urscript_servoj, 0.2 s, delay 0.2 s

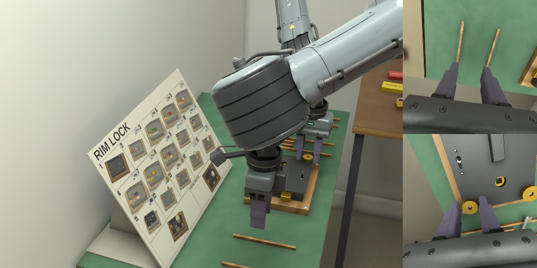R joints 77 15 -129 119 -57 -31 -77, 234 -91 65, 0 0 -100, 100 -7 0, 32. L joints 76 57 -112 129 -67 -27 -22, 283 250 130, 0 0 -100, 0 -100 0, 40. Torso joints 593. Base. Camera 124 1078 826, 27 -81 -52, -95 -31 -2
servoj([1.3373, 0.2663, -2.2456, 2.0683, -0.9939, -0.5362, -1.3493]) # right
rq_move(168) # right
servoj([1.3208, 0.9909, -1.9631, 2.2506, -1.1629, -0.4784, -0.3824]) # left
rq_move(147) # left
set_torso([0.593])
set_base([0.000, 0.000, 0.0000])

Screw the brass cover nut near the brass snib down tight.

servoj([1.3376, 0.2645, -2.2504, 2.0653, -0.9883, -0.5355, -1.3760]) # right
rq_move(255) # right
set_base([0.000, 0.000, -0.0001])
